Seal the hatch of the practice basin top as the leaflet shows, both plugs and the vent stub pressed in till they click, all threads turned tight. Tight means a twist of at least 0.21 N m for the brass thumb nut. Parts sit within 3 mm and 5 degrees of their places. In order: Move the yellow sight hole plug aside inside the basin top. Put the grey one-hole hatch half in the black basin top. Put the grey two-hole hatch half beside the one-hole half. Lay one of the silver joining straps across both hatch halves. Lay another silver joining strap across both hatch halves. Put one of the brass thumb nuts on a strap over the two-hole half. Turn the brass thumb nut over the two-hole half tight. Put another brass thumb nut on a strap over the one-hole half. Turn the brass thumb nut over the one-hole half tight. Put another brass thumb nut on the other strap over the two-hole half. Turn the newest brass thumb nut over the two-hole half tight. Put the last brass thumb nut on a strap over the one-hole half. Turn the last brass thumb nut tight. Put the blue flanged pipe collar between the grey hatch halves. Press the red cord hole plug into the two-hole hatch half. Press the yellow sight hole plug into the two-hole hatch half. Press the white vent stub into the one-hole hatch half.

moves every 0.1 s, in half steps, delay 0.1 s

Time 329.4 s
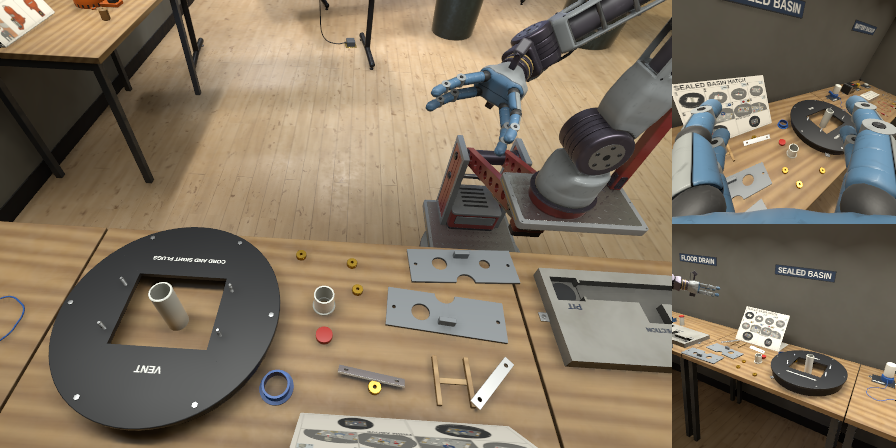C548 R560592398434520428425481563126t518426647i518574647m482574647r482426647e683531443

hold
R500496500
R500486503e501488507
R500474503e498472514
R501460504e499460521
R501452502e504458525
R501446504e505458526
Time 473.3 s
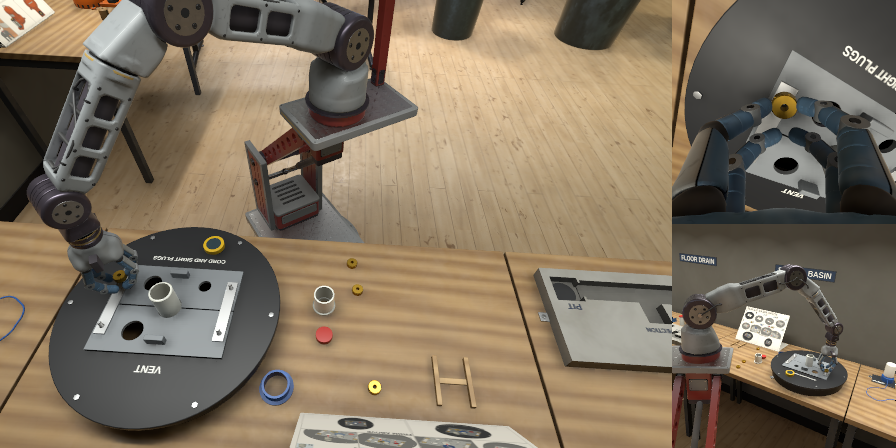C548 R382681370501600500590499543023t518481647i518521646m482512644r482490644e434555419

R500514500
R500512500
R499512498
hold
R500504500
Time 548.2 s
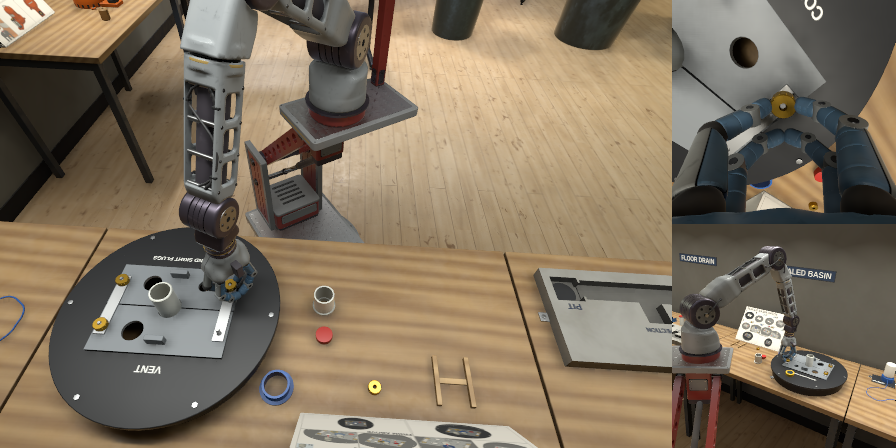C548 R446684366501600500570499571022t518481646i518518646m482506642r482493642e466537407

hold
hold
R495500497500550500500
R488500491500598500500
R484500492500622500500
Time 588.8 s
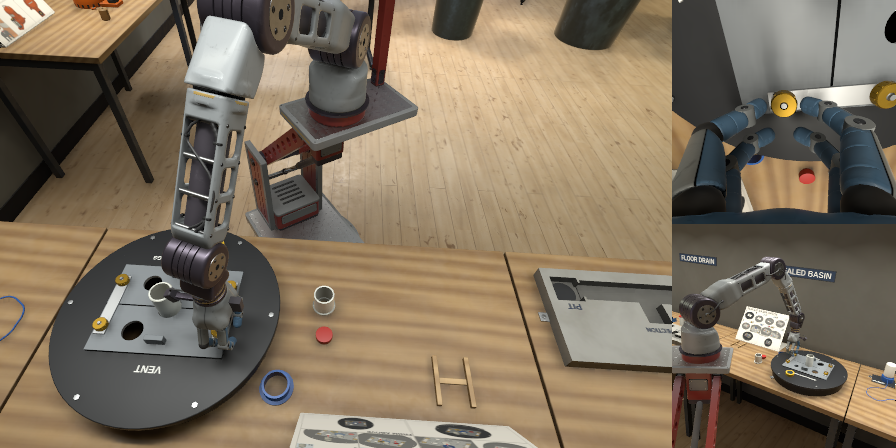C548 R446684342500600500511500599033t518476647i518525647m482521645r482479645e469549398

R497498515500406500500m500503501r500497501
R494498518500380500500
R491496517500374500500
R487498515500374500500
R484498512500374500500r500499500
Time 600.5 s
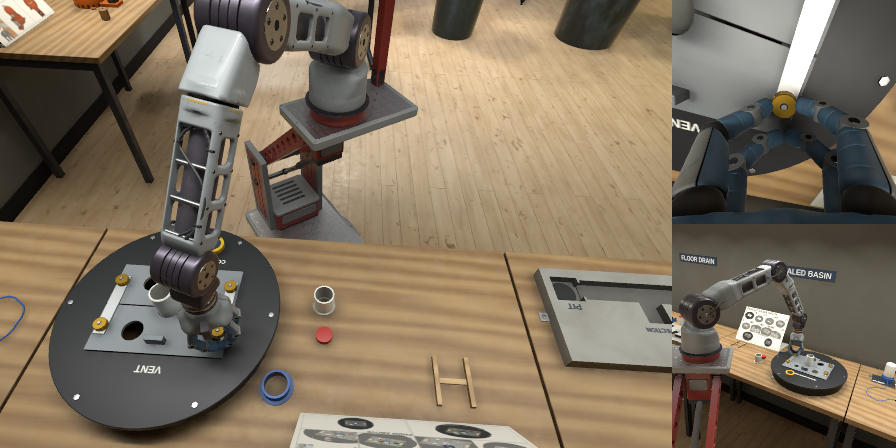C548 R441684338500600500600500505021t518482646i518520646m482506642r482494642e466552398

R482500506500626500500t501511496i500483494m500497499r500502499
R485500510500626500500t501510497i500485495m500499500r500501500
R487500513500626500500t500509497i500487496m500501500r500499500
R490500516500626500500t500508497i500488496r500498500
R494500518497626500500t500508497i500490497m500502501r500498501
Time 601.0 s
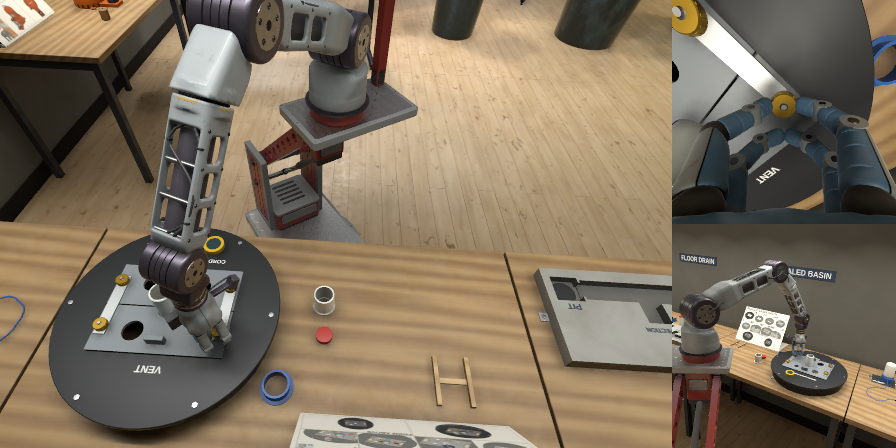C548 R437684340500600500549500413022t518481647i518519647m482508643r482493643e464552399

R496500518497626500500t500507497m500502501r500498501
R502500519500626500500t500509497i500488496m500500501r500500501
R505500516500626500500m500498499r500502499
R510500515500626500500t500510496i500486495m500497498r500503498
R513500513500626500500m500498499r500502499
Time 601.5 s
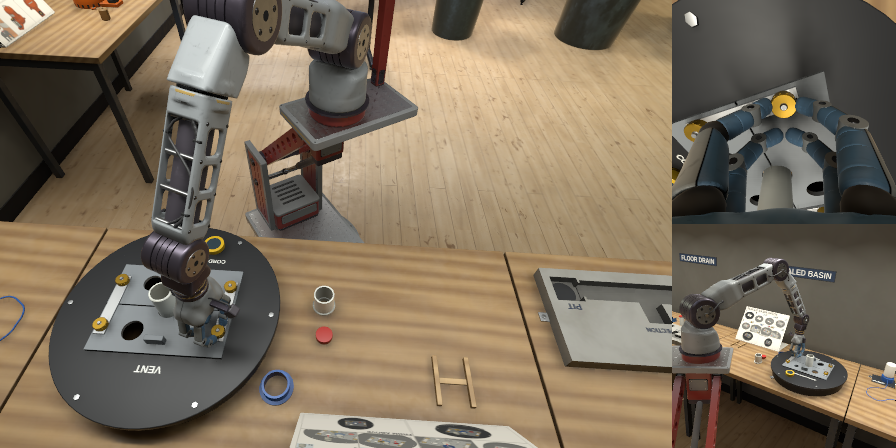C548 R437684345499600500444500417022t518481647i518519647m482508643r482492643e464549400

R516500510500626500500i500488496
R518500506498626501500t500511496i500486495m500498499r500502499
R518500504498626501500t501512496i500485495m500497499r500503499
R519500498499626498500
R518500494499626498500r500503499
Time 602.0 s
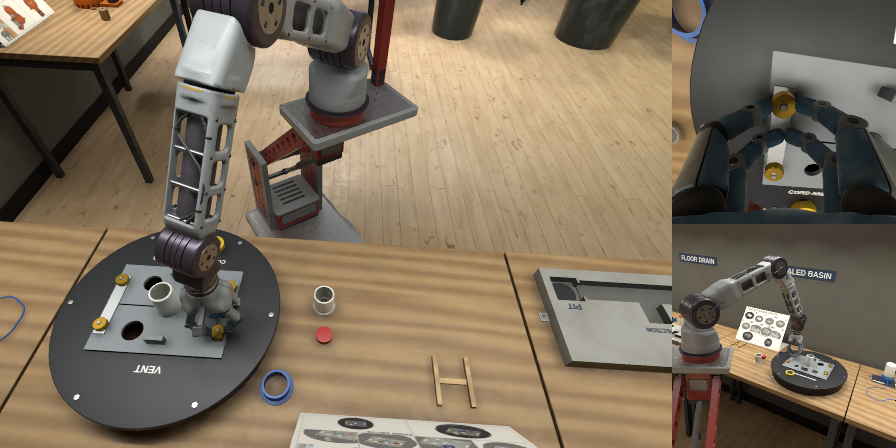C548 R442685347499600500401499513022t518481646i518519647m482507642r482493642e467547400

R515500490500626500500t500511496
R513500487500626500500i500486495m500499499r500501499
R510500484500626500500t500510497m500499500
R506500482498626501500t500509497i500487496m500500499r500499500
R504500482498618501500t500507498i500490497m500500501r500500501
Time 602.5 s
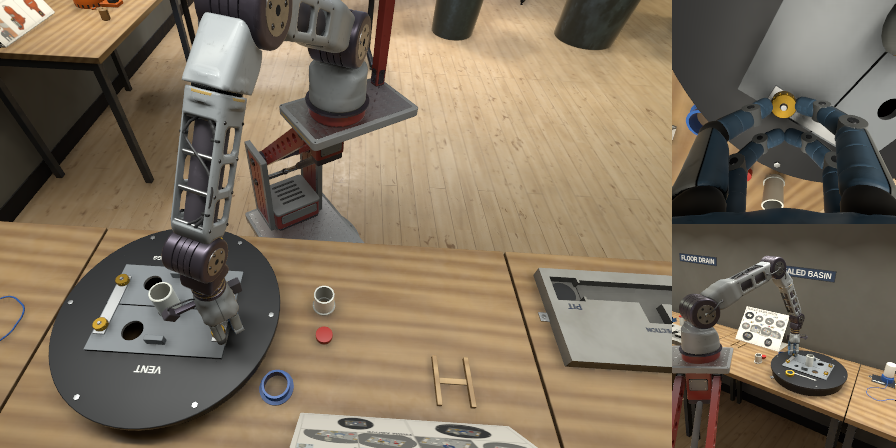C548 R445685343500600501468500595022t518482647i518519647m482507643r482493642e469548399

R501500489500576500500t500502499i500497499m500499500r500501500
R499500496500530500500t500499500i500500499m500500501r500501500
R500500500500506500500i500501500m500501500r500500499
Rt500499500r500499500
Rt500499500i500501500m500502499r500498500
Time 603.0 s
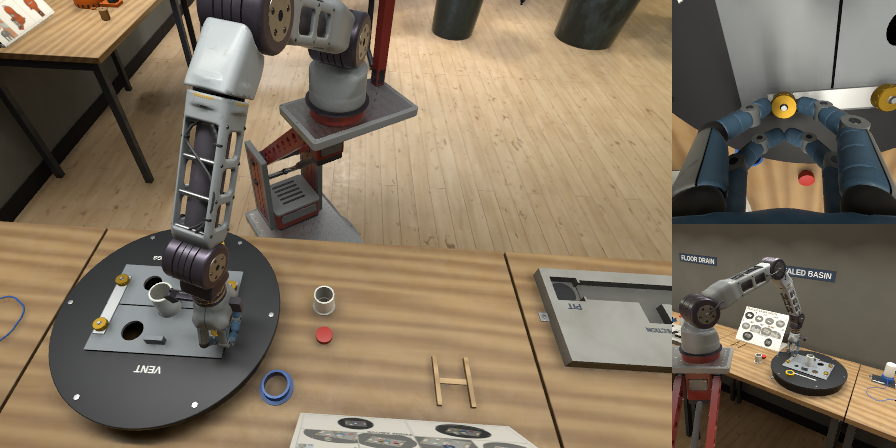C548 R445685341500600500513500599025t518480647i518521647m482508643r482493643e469549398

Rt500497500i500503500m500503500r500496500
Rt500495500i500504500m500509502r500490502
Rt500497500i500503500m500512503r500488503
Ri500501500m500511503r500489503
R500500500500492500500m500508502r500493502
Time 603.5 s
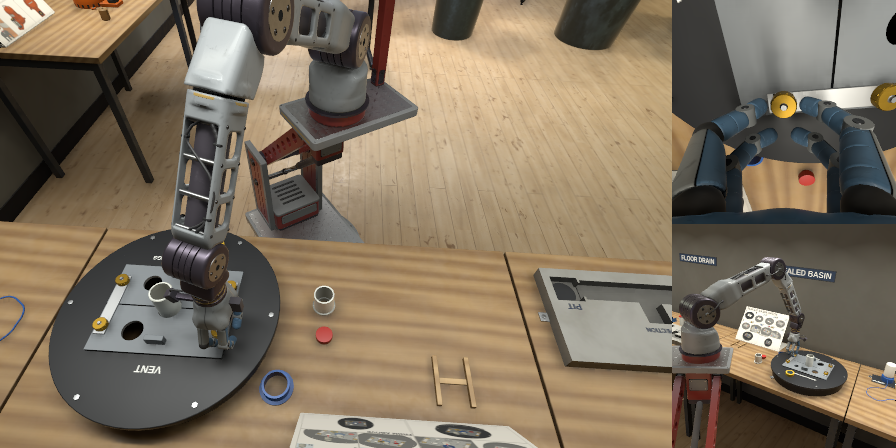C548 R445685342500600500512500599033t518475647i518525647m482519645r482481645e469549398

R499498506500452500500r500496501
R498498514500410500500r500497501
R495496519500386500500
R491498517500382500500m500501500
R488500514500382500500
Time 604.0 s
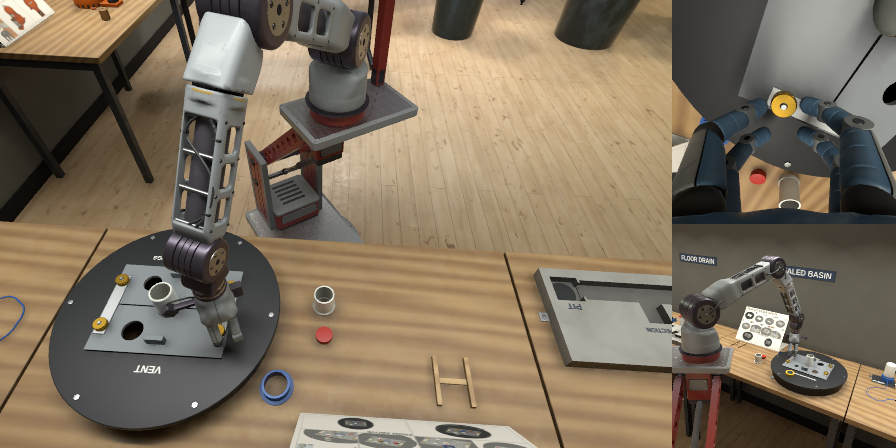C548 R445684345500600500443500582033t518476647i518525647m482523646r482476647e468547400

R486500511501382502500m500501500
R483500508501380502500
R482498504500380500500
R483500501502380499500
R483500498501382502500
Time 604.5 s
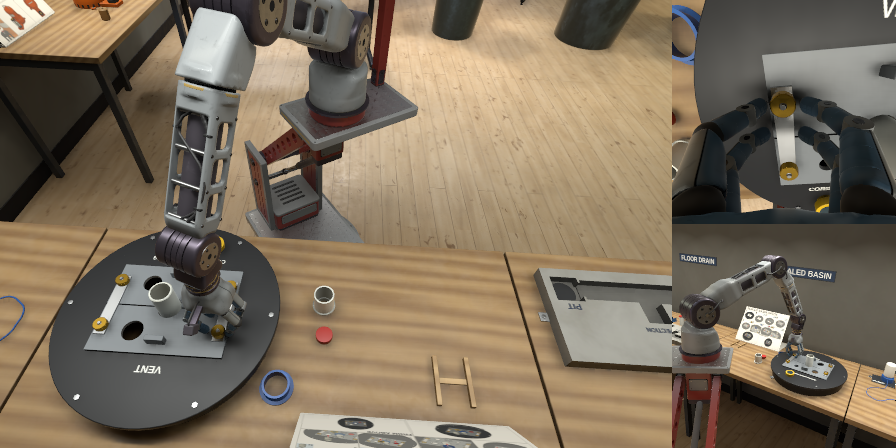C548 R441684346500600500400500491033t518476647i518525647m482524646r482476647e466547401

R482500494501382502500
R484500490500380500500
R487500487502380499500
R490500485500380500500
R494500482500382500500
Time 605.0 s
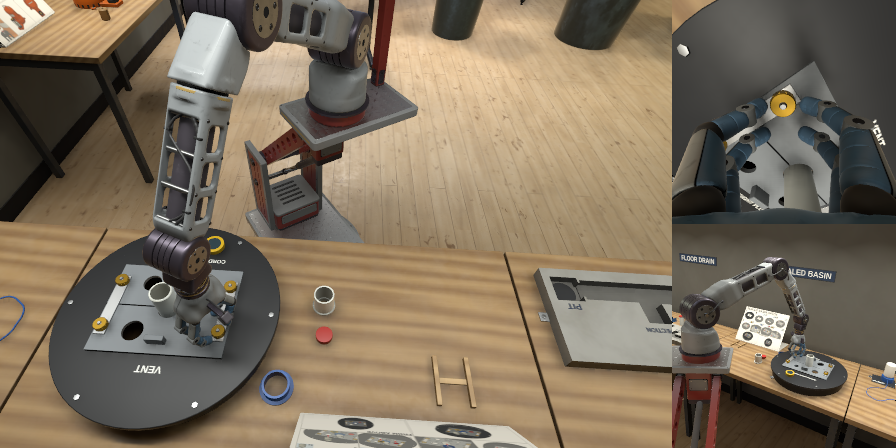C548 R437684344500600500458500409033t518476647i518525647m482524646r482476647e464549400

R496500482500382500500
R501502482501380502500
R505502484501380502500
R510504484500380500500
R510504487500390500500t500503500i500497500m500499500r500502500
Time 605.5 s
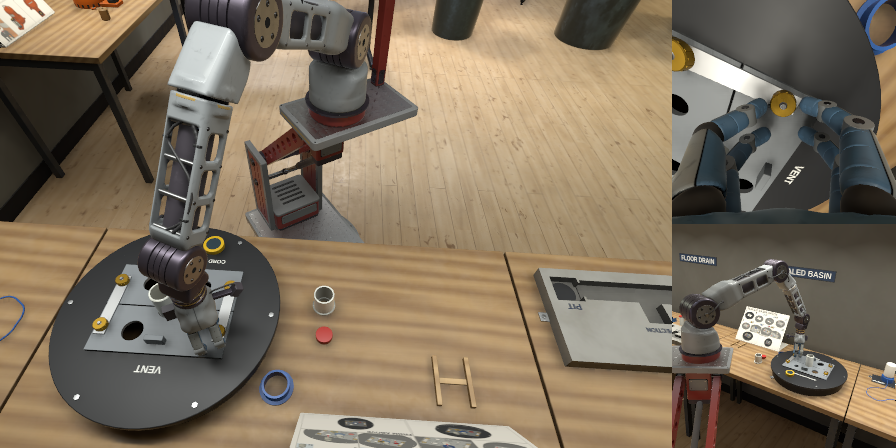C548 R437684340500600500558500419033t518476647i518525647m482524646r482476647e465552399

R508502491500428500500t500506500i500494500m500495500r500505500
R502500496500470500500
R500500500t500506500i500494500r500505500
Rt500500499i500499499m500495500r500505500
Ri500499499r500505500
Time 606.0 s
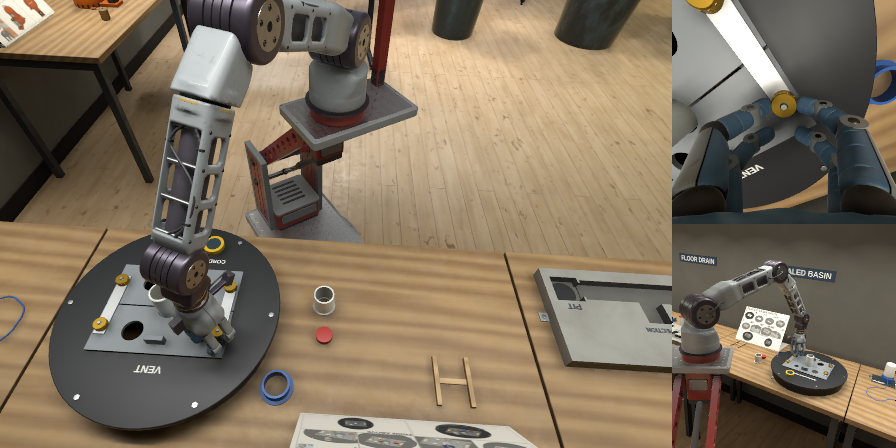C548 R438685338500600500581500441024t518480647i518520647m482519646r482482647e465553398

Rt500503499i500498499m500498500r500501500
Rt500513496i500483494m500488495r500513494
Rt500523491i500470486m500475487r500526486
Rt500529486i500461478m500467480r500534479
Rm500476485r500524485
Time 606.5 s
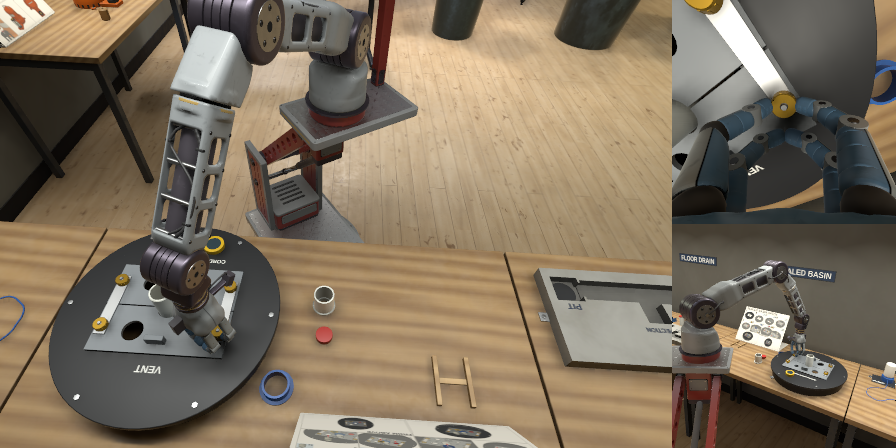C548 R438685338500600500581500441020t518482646i518519646m482506642r482496641e465553398

Ri500462479m500478487r500522487
Rt501526487i500463481m500479488r500521488
Ri500464482m500479489r500520489
Rt501525488i500465482m500480489r500519489
R500498500500508500500m500481489r500518489
R497498505500546500500t500524489i500467483m500482490r500518490
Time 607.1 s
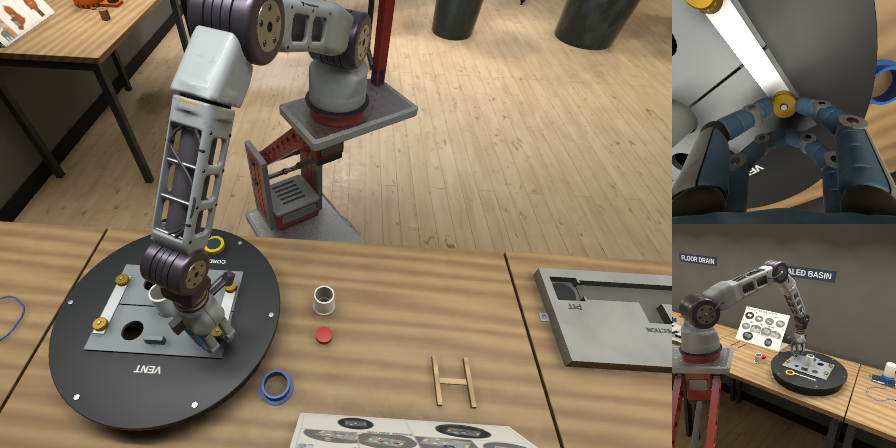C548 R438685338500600500581500441020t519482646i518519646m482506642r482496642e465553398

R490500510500588500500i500467484r500517490
R491500515500612500500t500523490i500468485m500483491r500517491
R492498516500618500500r500516491
R496498518499618498500i500469485
R501500517499618498500t500523490m500484492
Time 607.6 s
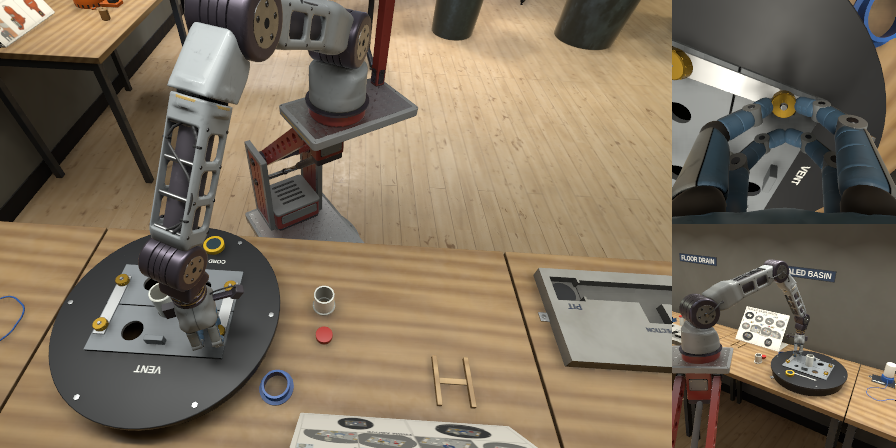C548 R436685342499600500513500401020t519482647i518518647m482506642r482496642e464551400

R505500516500618500500t500522490i500470486m500485492r500515492
R507500515500618500500
R511498514500616500500t500521491i500471487r500514493
R513498510500616500500m500486493
R516500508498618501500
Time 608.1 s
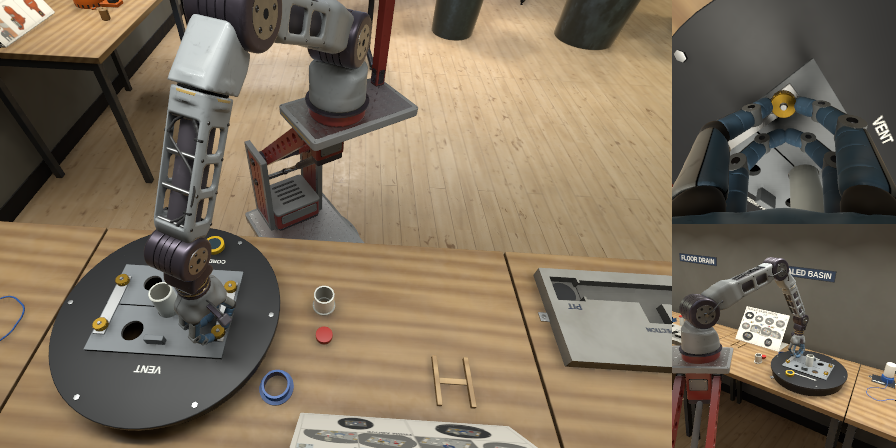C548 R438685346500600500421500438021t518482647i518519647m482506642r482496642e465548400

R516500505498618501500i501472487r500513493
R517500502497618500500
R516500498499612498500
R512498496500590500500
R508498497500566500500
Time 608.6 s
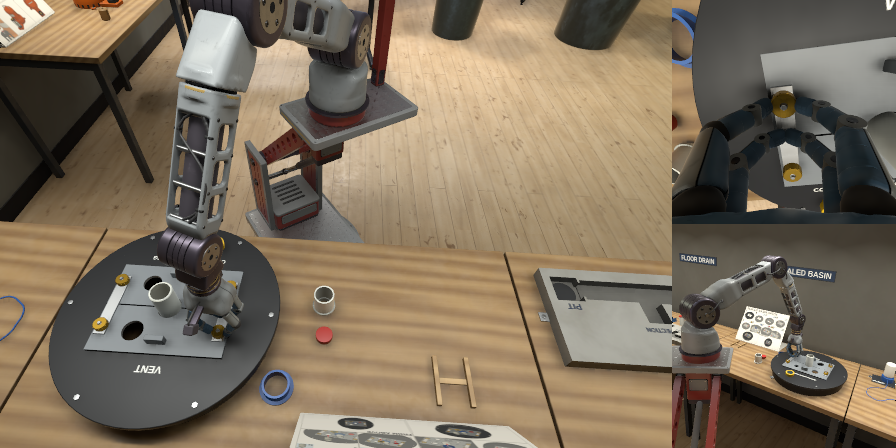C548 R443685346500600500406500533021t518482647i518519647m482506642r482496642e467547400

R505498496500550500500
R505500496500546500500t501520492i501473488m500487494r500512494
R505500496500548500500
R505498496500548500500
R503500495500548500500i501474489m500488494
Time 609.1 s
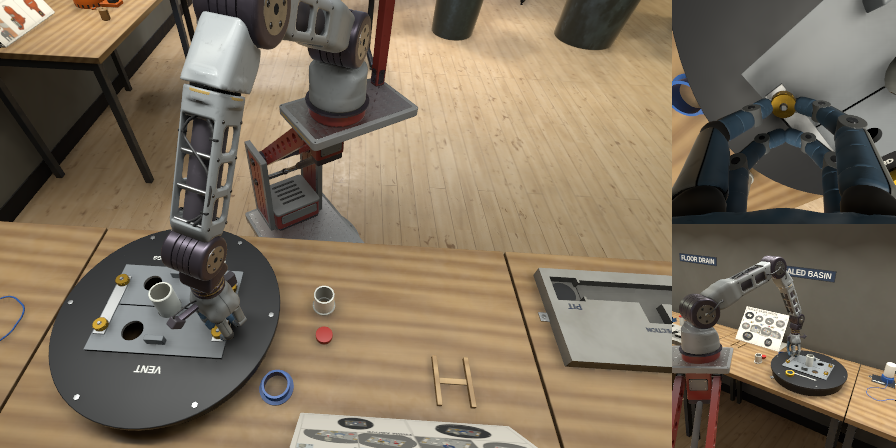C548 R444685345500600500429500571021t517481647i518519647m482506643r482496642e468547400

R502500493500548500500t501520491r500511494
R501500492498548501500t501519492i500476490m500489495r500510495
R498500491498548501500m500490495
R498500491498548501500t502518492
R499500493500548500500i500477490r500509495
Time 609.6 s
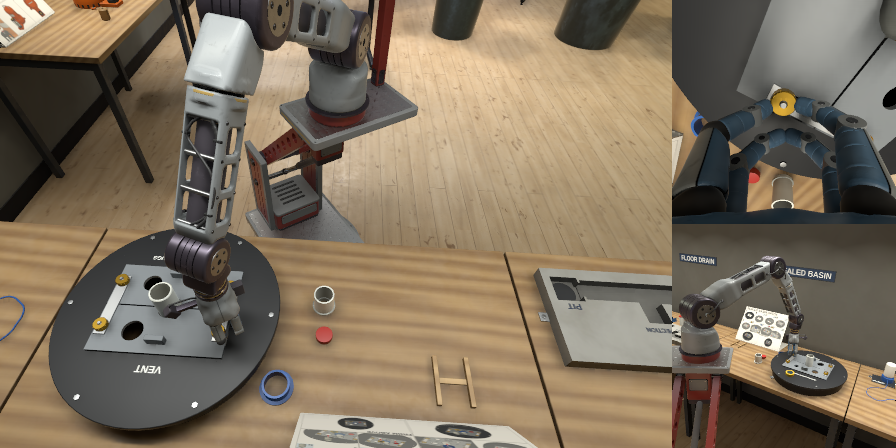C548 R445685344500600500463500593021t517482647i518518647m482507643r482495642e469548399

R499500493500546500500
R499500493500544500500
R500500497500530500500t501519492i500475489m500489494r500511494
hold
Rt501520491i500473488m500487493r500512493
